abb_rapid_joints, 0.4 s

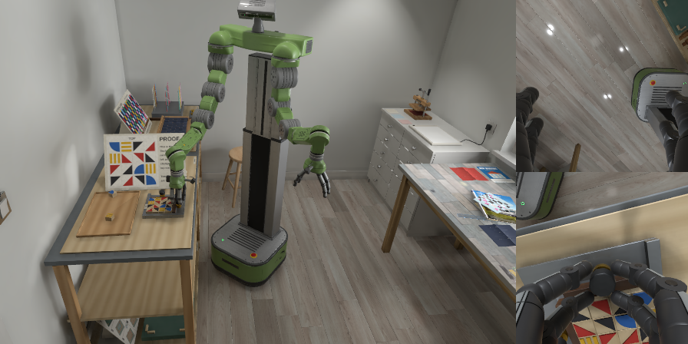R joints -16 35 5 44 149 101 136, 595 -52 62, 0 0 -100, 88 47 0, 18, tips 19 -17 146, 18 17 146, -18 17 146, -18 -17 147. L joints 52 -10 69 56 116 152 155, 346 533 244, 0 0 -100, 0 -100 0, 126, tips 18 74 147, 18 -74 147, -18 -74 147, -18 74 147. Torso joints 839. Base. Camera 1626 1038 1094, -74 -45 -50, -55 83 5
T_ROB_R: MoveAbsJ [-15.9,35.4,4.8,43.7,148.5,101.0,136.3], vmax, fine, tool0;
T_ROB_R: g_MoveTo 18.2;
T_ROB_R: Set_thumb [18.7,-17.1,146.5];
T_ROB_R: Set_index [18.4,17.0,146.5];
T_ROB_R: Set_middle [-18.4,16.9,146.3];
T_ROB_R: Set_ring [-18.4,-16.8,146.7];
T_ROB_L: MoveAbsJ [51.7,-10.1,68.9,55.6,116.4,152.1,154.7], vmax, fine, tool0;
T_ROB_L: g_MoveTo 126.1;
T_ROB_L: Set_thumb [18.4,74.0,146.6];
T_ROB_L: Set_index [18.4,-74.1,146.5];
T_ROB_L: Set_middle [-18.4,-74.1,146.5];
T_ROB_L: Set_ring [-18.4,74.1,146.5];
Set_torso [839.5];
Set_base [0.0,0.0,0.0];

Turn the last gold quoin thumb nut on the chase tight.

T_ROB_R: MoveAbsJ [-15.8,33.8,8.1,41.7,148.8,100.4,81.5], vmax, fine, tool0;
T_ROB_R: g_MoveTo 20.2;
T_ROB_R: Set_thumb [18.7,-17.7,146.5];
T_ROB_R: Set_index [18.4,18.0,146.5];
T_ROB_R: Set_middle [-18.4,18.1,146.3];
T_ROB_R: Set_ring [-18.4,-18.0,146.9];
